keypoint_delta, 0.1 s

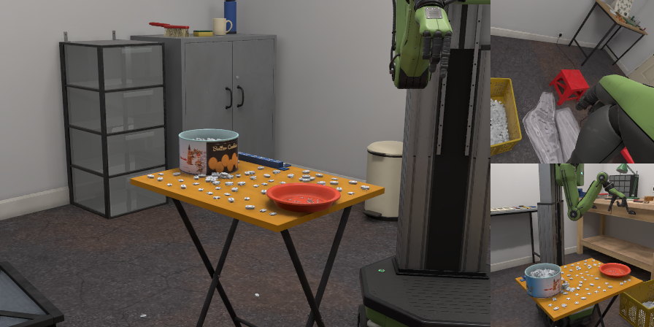R 420 132 1391, 1 100 0, -10 0 -99, 72, tips 15 -12 123, 15 106 124, 6 44 74, -10 40 66. Base. Camera 444, 0 24 97, 100 -1 0

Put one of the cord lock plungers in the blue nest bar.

R498500502500500496499500505t500500500i500499500m500500500r500500500 B499500500
